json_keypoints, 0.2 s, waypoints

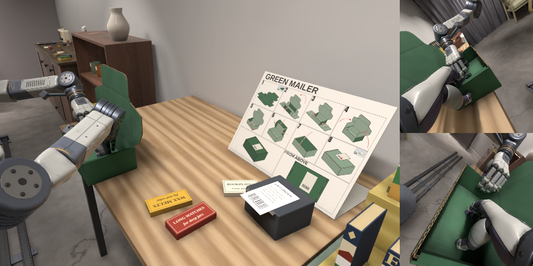R 447 -111 817, 1 0 -100, 12 99 1, 71, tips 15 4 124, 21 89 125, 4 90 125, -13 90 122, -27 90 109. L 452 49 849, -1 -31 -95, 3 95 -31, 9, tips 15 -37 122, 20 -61 124, 4 -62 124, -13 -63 122, -28 -64 110. Base. Camera 209 -900 1293, 56 70 -44, 78 -63 0
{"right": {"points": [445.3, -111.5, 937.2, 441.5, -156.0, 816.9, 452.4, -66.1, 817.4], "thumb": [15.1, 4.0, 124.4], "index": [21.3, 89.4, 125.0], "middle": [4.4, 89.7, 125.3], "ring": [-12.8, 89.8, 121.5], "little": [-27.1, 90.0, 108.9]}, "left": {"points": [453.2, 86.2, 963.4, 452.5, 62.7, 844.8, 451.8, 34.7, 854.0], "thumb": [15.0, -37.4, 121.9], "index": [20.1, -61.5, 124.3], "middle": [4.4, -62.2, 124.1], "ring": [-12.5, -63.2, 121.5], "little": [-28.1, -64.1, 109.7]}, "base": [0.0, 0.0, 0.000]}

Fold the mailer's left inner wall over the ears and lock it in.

{"right": {"points": [445.2, -110.6, 928.2, 439.4, -159.8, 809.2, 450.7, -66.3, 807.3], "thumb": [14.9, 4.4, 124.3], "index": [21.2, 89.0, 124.9], "middle": [3.9, 95.6, 127.3], "ring": [-12.9, 89.8, 121.5], "little": [-27.7, 91.5, 108.4]}, "left": {"points": [454.5, 86.1, 964.9, 453.8, 57.2, 848.0, 453.3, 38.1, 854.5], "thumb": [18.0, -57.2, 113.9], "index": [20.0, -46.7, 118.4], "middle": [4.7, -56.5, 121.3], "ring": [-12.6, -59.8, 120.0], "little": [-27.0, -61.3, 108.6]}, "base": [0.0, -0.1, 0.000]}
